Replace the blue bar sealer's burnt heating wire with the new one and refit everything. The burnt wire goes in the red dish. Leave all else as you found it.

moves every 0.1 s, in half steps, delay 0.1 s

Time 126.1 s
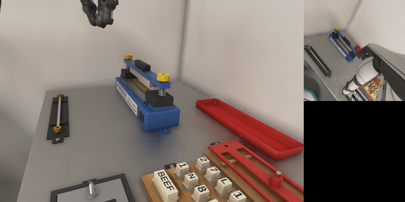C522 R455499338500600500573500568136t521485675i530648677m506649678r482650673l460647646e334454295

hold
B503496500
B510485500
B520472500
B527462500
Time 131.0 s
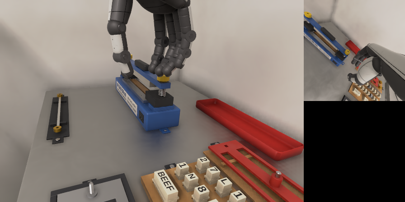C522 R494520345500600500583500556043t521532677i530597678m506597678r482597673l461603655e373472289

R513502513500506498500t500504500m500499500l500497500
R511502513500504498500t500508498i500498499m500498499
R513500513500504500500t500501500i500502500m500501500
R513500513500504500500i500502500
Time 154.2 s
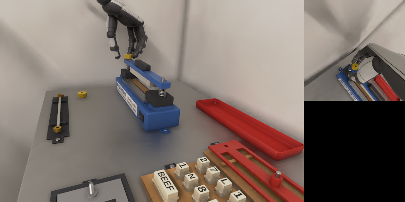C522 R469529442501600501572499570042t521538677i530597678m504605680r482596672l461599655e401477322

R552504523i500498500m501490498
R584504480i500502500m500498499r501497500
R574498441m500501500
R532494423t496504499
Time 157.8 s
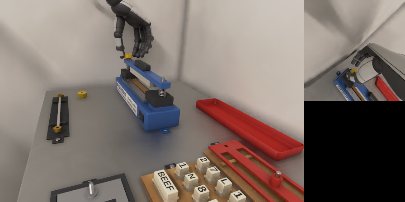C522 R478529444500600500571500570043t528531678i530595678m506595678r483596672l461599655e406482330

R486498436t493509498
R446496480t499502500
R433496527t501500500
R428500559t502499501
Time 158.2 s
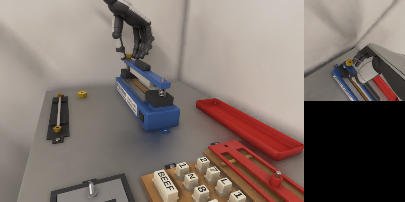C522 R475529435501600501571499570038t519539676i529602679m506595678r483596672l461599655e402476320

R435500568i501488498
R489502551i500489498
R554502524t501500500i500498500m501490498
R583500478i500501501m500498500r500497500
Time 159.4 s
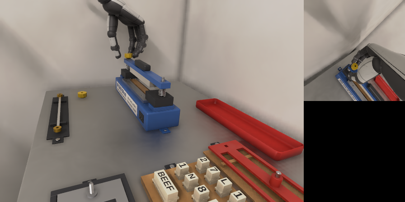C522 R469528442501600501572499570041t521538677i530598678m505604680r482596673l461599655e401477323

R552502523i500499500m501490497
R583500478m500498499
R570498441
R534498423i500501500
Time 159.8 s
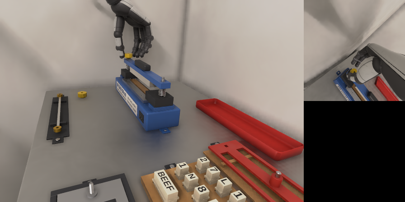C522 R477529444499600499571501570042t527531678i530594678m506594677r482596673l461599655e406482330

R487500434t495508498m500501500
R448496481t499502499
R433496527t501500500
R427500561t501499500
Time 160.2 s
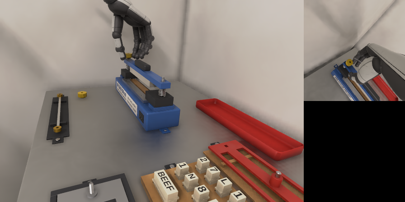C522 R476528435501600501571499570038t520539676i529602679m506595677r482596673l461599655e402477320

R435502568i501488498
R491502549i500490498m501492499
R554504522i500498500m500491498
R585502478i500501501m500498500
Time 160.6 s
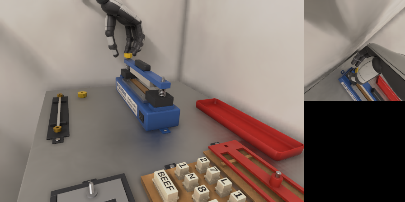C522 R470528447501600500571500570035t521538676i530593677m506596678r482597673l461599655e402480328

R572498445
R529494451i500501500m500501500
R484496482t498508499
R463498508t500502500
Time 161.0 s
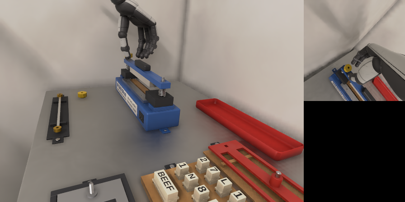C522 R480529440499600500571500570036t521537676i530595678m506595678r482596673l461599655e406480326

R472498515
R485500511
hold
hold
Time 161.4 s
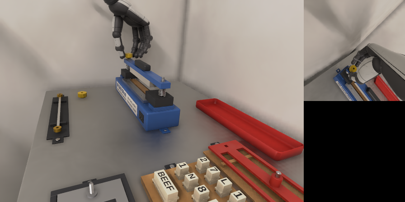C522 R475529442500600500571500570035t521538677i530595678m506595678r482596673l461599655e404479326

hold
R500498498
hold
hold
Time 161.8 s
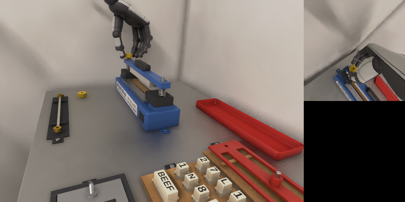C522 R475529442500600500571500570035t521538677i530595678m506595678r482596673l461599655e404479326

hold
hold
hold
R498496498
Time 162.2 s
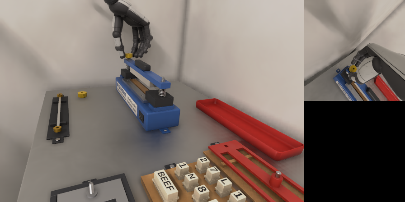C522 R475529442500600500571500570035t521538677i530595678m506595678r482596673l461599655e404480326

hold
hold
R498498496
hold
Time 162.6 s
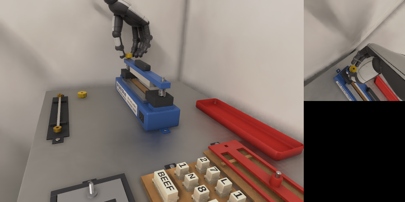C522 R475528442500600500571500570035t521538677i530595678m506595678r482596673l461599655e404480326

Rt500502500i500497500m500498500r500497500l500497500
Rt500505500i500495500m500496500r500494500l500495500
Ri500495500m500496500l500494500
Rt500504500i500495500m500496500r500494500l500494500
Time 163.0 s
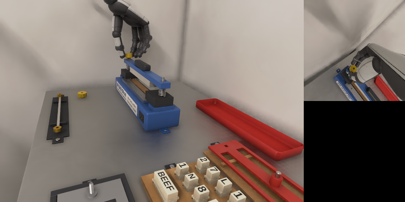C522 R475528442500600500571500570029t521541677i530591678m506592678r482591673l461595655e404479326

R500498498t500499500i500495500m500496500r500494500l500494500
Ri500495500m500496500r500494500l500494500
Ri500500499m500495500r500494500l500494500
Ri500502500m500495500r500494500l500494500
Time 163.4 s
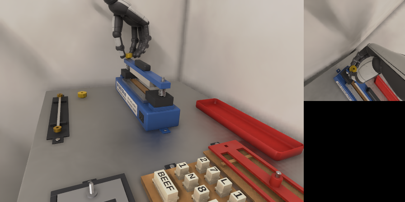C522 R475528442500600500571500570025t521540677i530587678m506588678r482584673l460587655e404479326

Rt500504499i500497499m500501500r500498500l501498500
Rt501509498i500493499m500500499
R498498498500498500500
R500498498500488500500i499495499m500498499
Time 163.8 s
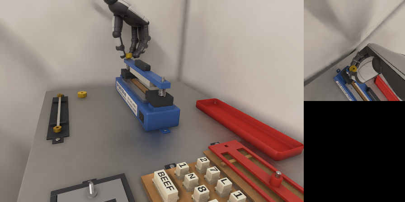C522 R475528442500600500571500571023t521542676i530586678m506587678r482581673l461584655e404479326

R500498498500480500500t500508498m500497499
R500498496502476500500t501510498i499494498
R500498496502474500500t501511498i500493498
R500498498502474500500t501513497i500492498m501497499
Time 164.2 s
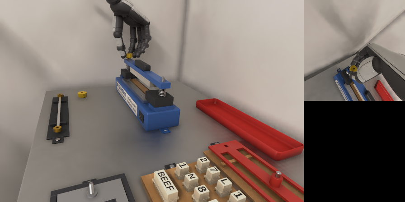C522 R475528442500600500559500581022t521543676i530586678m505587678r482581673l461584655e405479326

R500498498500476500500t501514496i499491497m501496498
R500496498500486502500t501515495
R500494498t501515496
R500490498502500500500
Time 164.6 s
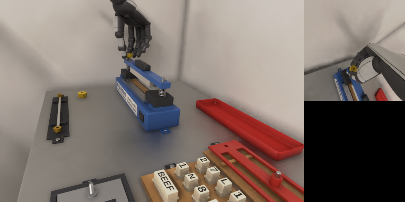C522 R475528443500600500547500588022t521543676i530585678m506587677r482581673l461584655e407480326

R500486498
R500484496
R500480498
R498478498
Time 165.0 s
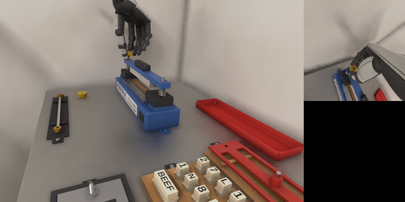C522 R475526443500600500547500588022t521543676i530586678m506587677r482581673l461584655e407480326

R498480496
hold
R500494498
hold
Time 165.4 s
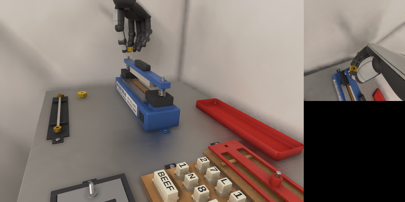C522 R475523443500600500547499588022t521543676i530586678m506587677r482581673l461584655e407480326

hold
hold
hold
hold
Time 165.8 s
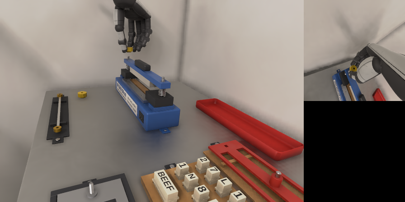C522 R475523443500600500547500588022t521543676i530586678m506587677r482581673l461584655e407480326

R479498488
R454498477
R429498469500502500500
R413504465500504500500
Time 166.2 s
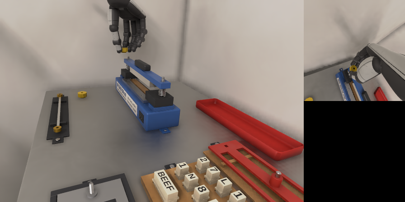C522 R468523440500600501548499588022t521544676i530586678m506587677r482581673l461584655e404478323

R409518469500508500500
R406532472498514500500
R408542479498518500500
R411546481498520500500
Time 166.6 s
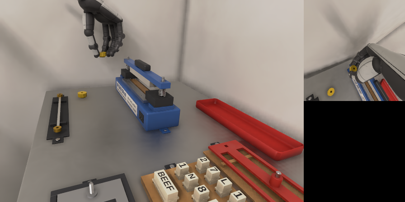C522 R448529434500600501555499584022t521544676i530586678m506587677r482581673l461584655e393473310

R417556482500520502500
R427566485500518502500
R453580489498510502500
R475590493498506502500
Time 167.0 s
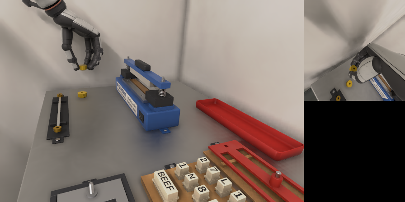C522 R431542431501600501566499575022t521544676i530586678m506587677r482581673l461584655e388471302

R490584497
R496568498
R500546496
R502532496
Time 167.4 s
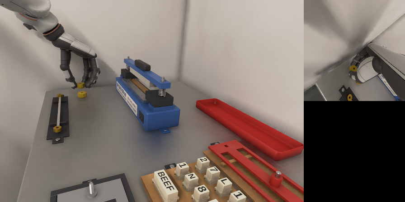C522 R429559431500600500567500574022t521544676i530586678m506587677r482581673l461584655e388472304

R502514498
R500502498
hold
hold
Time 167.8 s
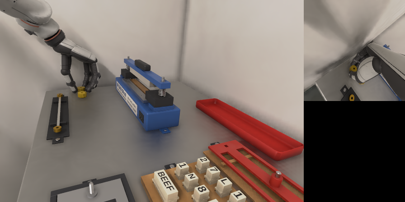C522 R429562431500600500567500574022t521543676i530586678m506587677r482581673l461584655e388472305

Rt500507499i500495499m500498500
Rt500499500i500499500m500499500
Ri500501500m500501500r500501500l500501500
Rt500499500i500502500m500502500r500502500l500502500
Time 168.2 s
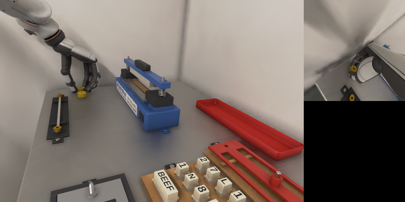C522 R429562430500600500567500574024t521542677i530586678m506588678r482581673l461584655e388472305

Rt500499500i500503500m500503500r500503500l500503500
Rt500498500i500504500m500503500r500504500l500504500
Rt501495500i500509500m500505500r500509500l500509500
Rt501494500i500509500r500512500l500511500
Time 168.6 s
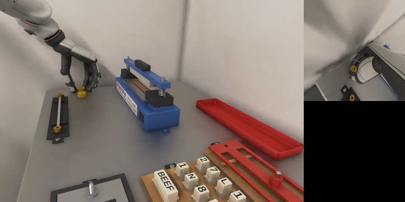C522 R429562431500600500567500574028t521540676i530589678m506591678r482585673l461588655e388472305

Ri500508500m500503500
Rt500497500i500505500
R500488498
R500466498t500501500
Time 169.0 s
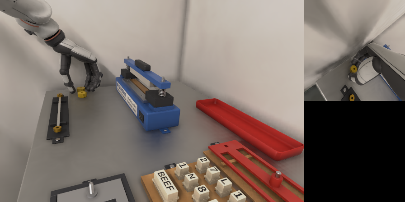C522 R429562430500600500567500574040t521535676i530598678m506595678r482596673l461598655e388472305

R508442497t500505500
R525426492500504500500t501511498i500496499m500498499
R543422488500508500500t500502500i500497500m500501500
R560422486500510500500m500501500
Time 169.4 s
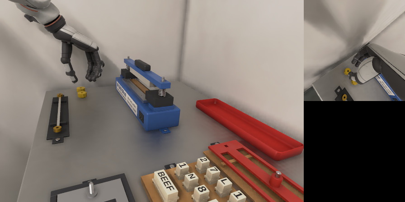C522 R432549430500600500569500572032t522542676i530597677m506594677r482596673l461598655e388471303

R568424485500510500500t499498501i500502501m500501501
R572428483500510500500t500507499i500499500m500498500
R574428481500512500500t500501500i500501500m500499500
R575434477500512500500t500497500i500498500m500501500
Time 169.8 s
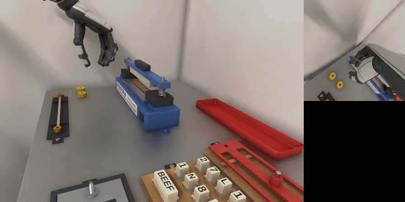C522 R447533426499600500574500567031t522543676i530596678m506594678r482596673l461598655e389471303

R579446472500512498500
R584460464498514498500m500501500
R587476459498514498500
R589488455500514498500
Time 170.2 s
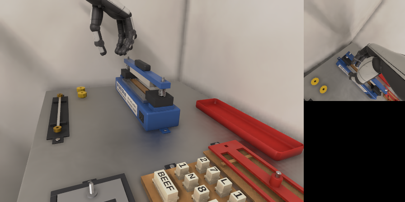C522 R465523420499600500581501559036t521538676i530595678m506595678r482596673l461598655e392472306

R587494451500514498500
R587498451500512498500
R579512456500512498500
R558532466500508498500
